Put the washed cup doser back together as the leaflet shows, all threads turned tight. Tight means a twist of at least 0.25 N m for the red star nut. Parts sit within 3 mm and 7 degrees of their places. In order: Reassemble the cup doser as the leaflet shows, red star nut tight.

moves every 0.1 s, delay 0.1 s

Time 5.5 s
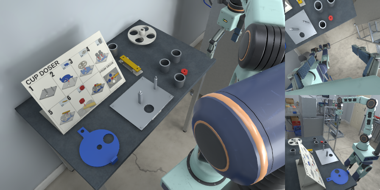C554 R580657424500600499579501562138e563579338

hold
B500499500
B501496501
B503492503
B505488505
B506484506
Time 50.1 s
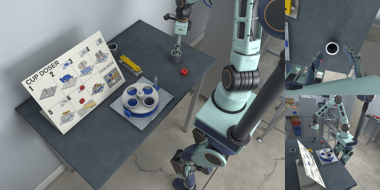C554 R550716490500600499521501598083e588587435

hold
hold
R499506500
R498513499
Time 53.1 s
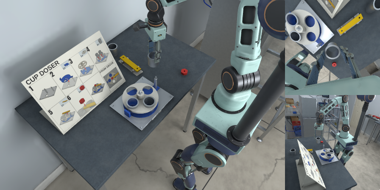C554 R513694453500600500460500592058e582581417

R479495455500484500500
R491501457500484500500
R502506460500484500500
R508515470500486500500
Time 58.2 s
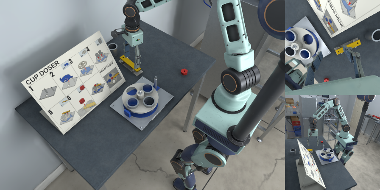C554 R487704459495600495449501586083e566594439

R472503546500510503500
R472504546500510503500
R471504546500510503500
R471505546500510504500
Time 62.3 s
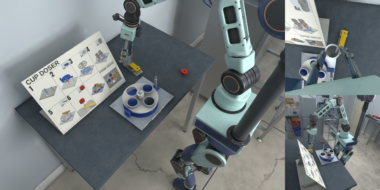C554 R484697460486599506534500594057e566589428

R509493447500512500500
R506494447500512500500
R505496448500512501500
R505500452499512501500
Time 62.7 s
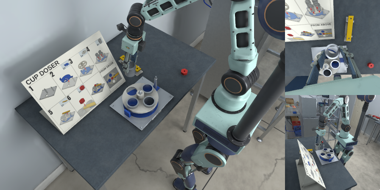C554 R487694437486599509551499586057e571583413

R504507463499511500500
R501515475499510500500
R500521487499507500500
R501520496
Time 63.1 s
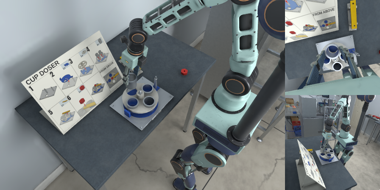C554 R488699422487599511564500577057e572581407

R501512500500501500500
R500503500
hold
hold
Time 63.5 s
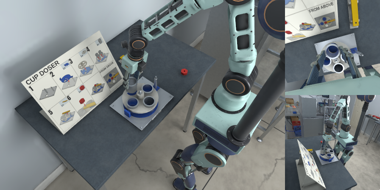C554 R489703422488599511566500575057e569583408

R501504501
R501509501
R501510500
R500508500
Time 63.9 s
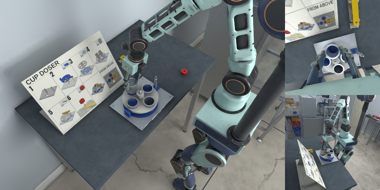C554 R489706422488599511566500576057e568583409

R500507500
R500506500
R500503500
hold
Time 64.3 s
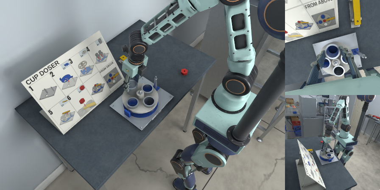C554 R489709422488599511565500576057e565584410

hold
R500506500
R500513500
R500516500
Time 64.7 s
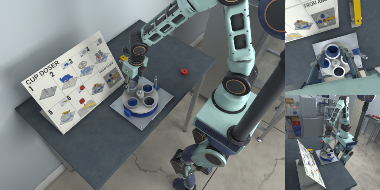C554 R489711422488599511566500575057e565584410

R500514500
R501511500
R501508500
R500505500
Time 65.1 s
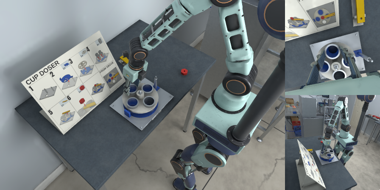C554 R489718422488599511565500576057e561586412

R500503500500500501512
R500500500
R500499500
hold
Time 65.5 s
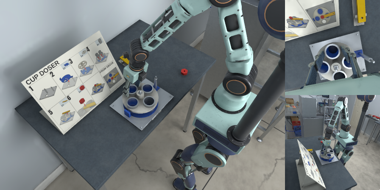C554 R489718422487599511566500576070e560586412

hold
hold
R500490500
R500479500500500499484
R501472503500501499500
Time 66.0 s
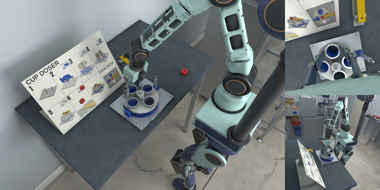C554 R489717422487599511565500576070e561586412

R500472508499501499500
R499479517498501498500
R499489526498502498500
R498498537498502498500e496505519
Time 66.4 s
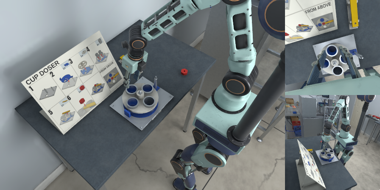C554 R489705426489599510566500575054e567584411

R498502545498502497500e492509526
R499506549498502497500
R498507549498502498500
R498509549498502498500
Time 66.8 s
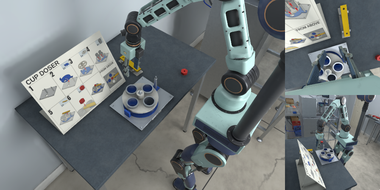C554 R488706444493600507569500573054e564587421

R497511549498502497500
R495514548498502497500
R495515545498503498500
R495518536499502499500
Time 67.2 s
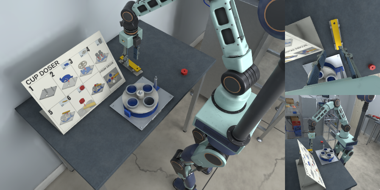C554 R487711466498600503571500571054e558595434

R495521526499501499500
R496522515500501499500
R498520507500501499500
R499511501
